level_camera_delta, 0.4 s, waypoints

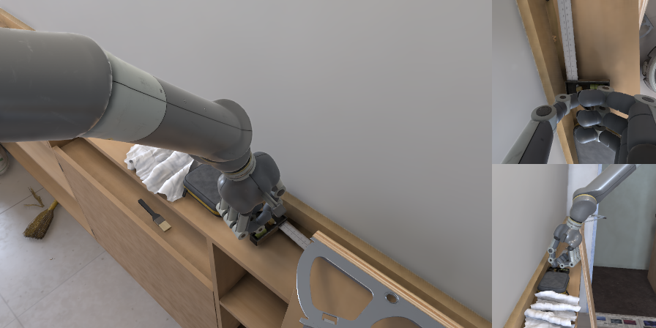R 42 634 496, 31 92 22, -78 38 -49, 0, tips 0 0 176, 30 14 132, 0 15 132, -30 14 132. Camera 683, 0 71 70, 100 0 0

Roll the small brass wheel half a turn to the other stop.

R505521491501500499500t500500500i500500500m500500500r500500500
